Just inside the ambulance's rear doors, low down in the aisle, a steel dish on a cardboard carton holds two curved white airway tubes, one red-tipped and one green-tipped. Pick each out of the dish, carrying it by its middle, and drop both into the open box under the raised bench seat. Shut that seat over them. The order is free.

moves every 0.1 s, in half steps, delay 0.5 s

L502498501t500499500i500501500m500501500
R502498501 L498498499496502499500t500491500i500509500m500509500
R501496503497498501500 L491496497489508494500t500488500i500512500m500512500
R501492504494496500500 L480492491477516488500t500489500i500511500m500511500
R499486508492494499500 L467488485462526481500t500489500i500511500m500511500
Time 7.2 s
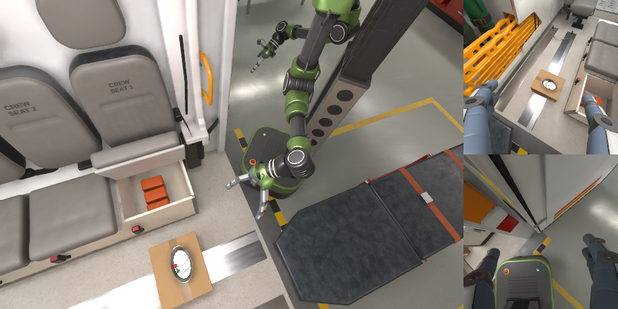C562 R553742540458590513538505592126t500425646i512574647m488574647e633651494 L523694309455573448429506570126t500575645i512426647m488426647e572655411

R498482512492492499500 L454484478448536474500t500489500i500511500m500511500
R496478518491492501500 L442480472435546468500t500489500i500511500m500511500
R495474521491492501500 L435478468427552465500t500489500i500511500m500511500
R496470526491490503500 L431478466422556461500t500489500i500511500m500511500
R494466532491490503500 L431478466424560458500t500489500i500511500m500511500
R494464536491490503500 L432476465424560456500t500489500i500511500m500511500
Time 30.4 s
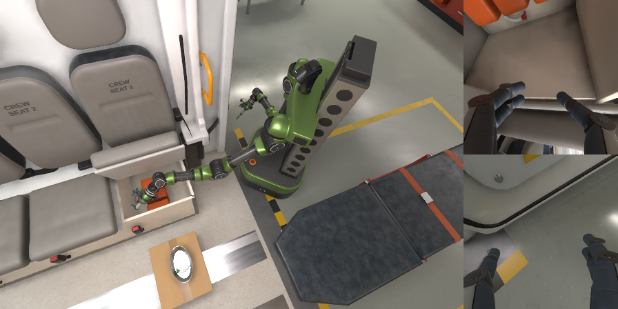C562 R543905577448585506524508597126t500425646i512574647m488574647e615848514 L379838350425566499501500400050t500534645i512467647m488467647e503815392

L637486405503490491500
L638490403503490491500
L632500401503490491500
L625508396504490489500
L615524391502488488500
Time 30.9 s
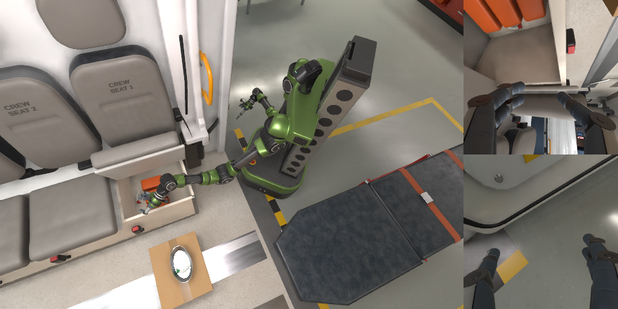C562 R543905577448585506524508597126t500425646i512574647m488574647e615848514 L401826337428570497505501400050t500534645i512467647m488467647e513823387

L603536387502488488500
L591552381502488488500
L580566375504486487500
L573574370504486487500
L569578369504486487500
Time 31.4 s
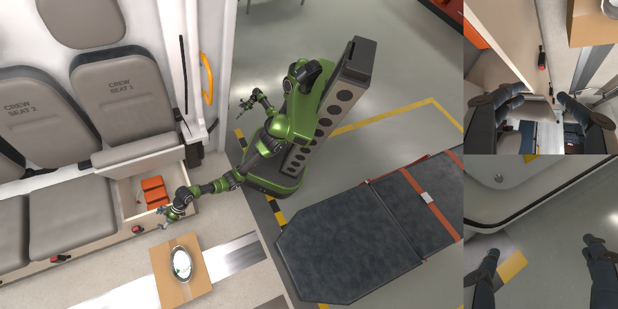C562 R543905577448585506524508597126t500425646i512574647m488574647e615848514 L428827316434575494513503401050t500534645i512467647m488467647e524828379

L567580370502486488500
L566580372502486488500
L562582384502488488500
L553582398501488490500
L544576420501492492500
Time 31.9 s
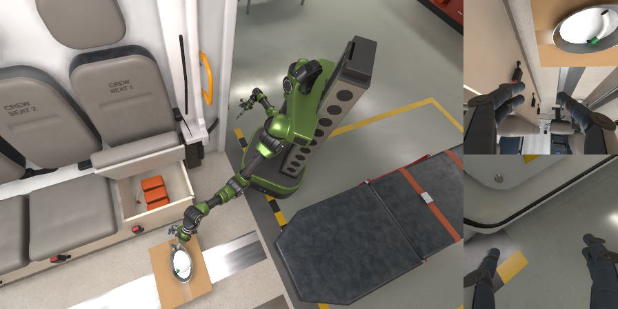C562 R543905577448585506524508597126t500425646i512574647m488574647e615848514 L444840291441580490522504402050t500534645i512467647m488467647e530827370

L533568439500492494500
L522552461
L511538479
L505522491
hold
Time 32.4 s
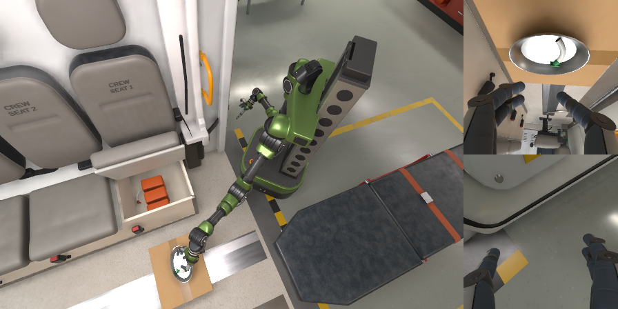C562 R543905577448585506524508597126t500425646i512574647m488574647e615848514 L456857268449585488530504405050t500534645i512467647m488467647e531820360

L502502501500500500500
hold
hold
hold
L500504500
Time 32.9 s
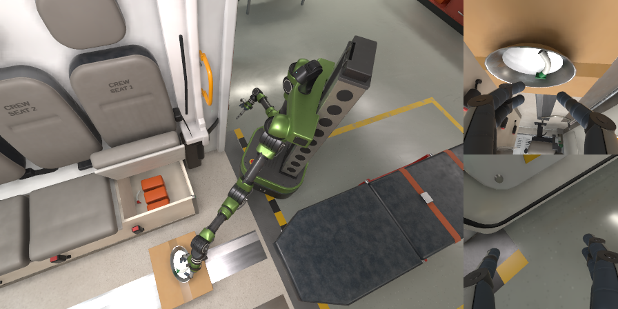C562 R543905577448585506524508597126t500425646i512574647m488574647e615848514 L459865263450586487532503405050t500534645i512467647m488467647e531818357

L498514499
L496528501
L492542499
L490556499499500502500
L490564499
L489566501
L490562499
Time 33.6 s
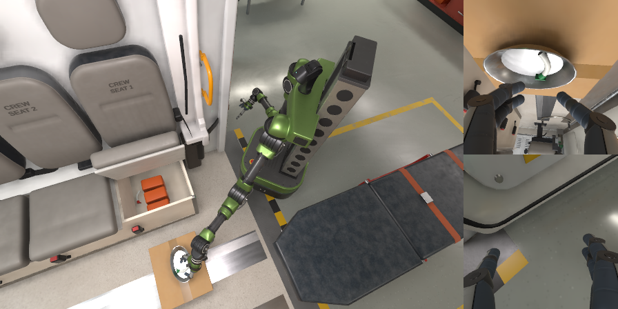C562 R543905577448585506524508597126t500425646i512574647m488574647e615848514 L458868263451586487532504405050t500534645i512467647m488467647e531818357

L490552499
L492538497
L496526501
L497514501
hold
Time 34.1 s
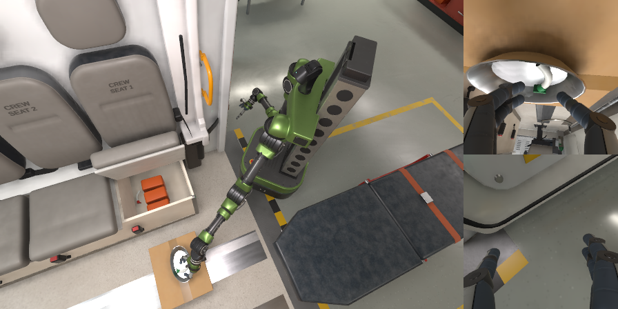C562 R543905577448585506524508597126t500425646i512574647m488574647e615848514 L456881263450586487532504405050t500534645i512467647m488467647e529814354

L500500500
hold
hold
hold
Lt500496500i500505500m500505500
